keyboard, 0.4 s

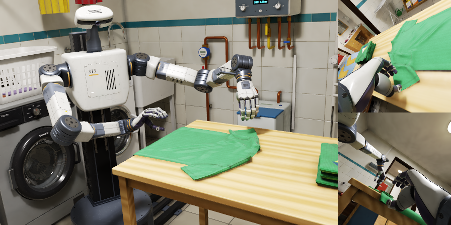R -59 490 1513, 86 29 -42, 26 -96 -13, 50, tips 15 14 124, 21 79 125, 4 79 126, -13 80 122, -28 81 109. L 270 439 1377, 0 100 0, 1 0 100, 34, tips 15 -23 124, 21 -71 125, 4 -71 125, -13 -71 121, -28 -74 109. Base. Camera 1314, -2 28 96, 100 7 0

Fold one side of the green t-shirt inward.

R> d7 f6 s2 x1 L> d2 f6 s2
